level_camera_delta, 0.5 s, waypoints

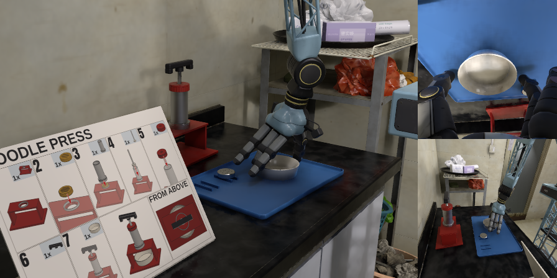R 194 495 1384, -18 96 19, -77 -2 -64, 142, tips 0 -84 176, 30 125 157, 0 81 178, -30 124 157. Camera 537, 0 30 95, 100 -1 0

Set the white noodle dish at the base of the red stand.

R500506500499501500487t500509500i500500500m500492500r500500500
